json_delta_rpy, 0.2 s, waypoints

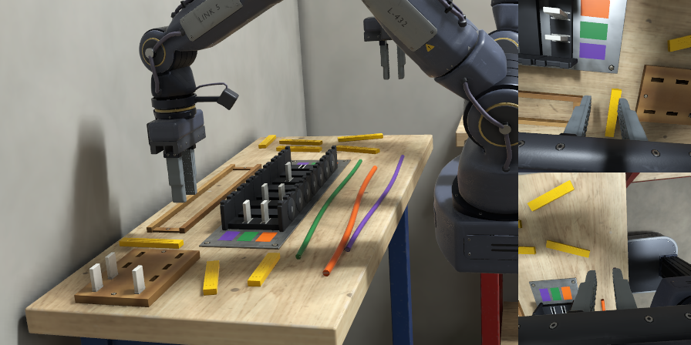R 297 -360 172, 0 0 -100, -100 2 0, 20. L 545 237 86, 0 0 -100, 1 100 0, 34. Base. Camera 42 1360 421, 31 -92 -25, -95 -30 -8

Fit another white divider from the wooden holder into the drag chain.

{"right": {"position": {"x": 0.1, "y": 0.0, "z": -0.2}}, "left": {"position": {"x": 14.7, "y": 61.2, "z": -0.7}, "rotation": {"roll": 0.3, "pitch": 0.0, "yaw": 0.0}}, "base": {"forward": -0.2, "left": 0.2, "turn_left": 0.0}}
